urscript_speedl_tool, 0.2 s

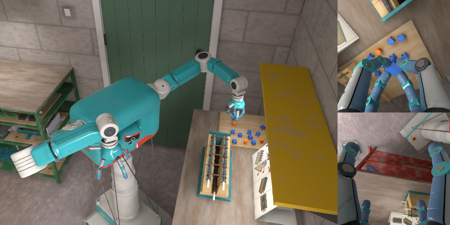R -205 918 810, 0 100 1, 68 -1 73, 126, tips 0 -73 123, 72 0 123, 0 72 123, -72 0 123. L 387 1079 1323, 5 100 -4, -100 5 -2, 17, tips 0 15 123, 14 0 123, 0 -15 123, -16 0 122. Base. Camera 1287, 1 62 78, 100 -1 0

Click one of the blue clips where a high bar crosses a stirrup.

speedl(in_tool([0.000, 0.000, 0.000, 0.00, 0.00, 0.00]), a=5) # right
rq_move(0) # right
set_thumb([0.000, 0.000, 0.000]) # right
set_index([0.000, 0.000, 0.000]) # right
set_middle([0.000, 0.000, 0.000]) # right
set_ring([0.000, 0.000, 0.000]) # right
speedl(in_tool([0.195, 0.105, -0.046, 0.08, -0.04, 0.35]), a=5) # left
rq_move(250) # left
set_thumb([0.000, 0.000, 0.000]) # left
set_index([0.000, 0.000, 0.000]) # left
set_middle([0.000, 0.000, 0.000]) # left
set_ring([0.000, 0.000, 0.000]) # left
set_base([0.000, 0.000, 0.00])
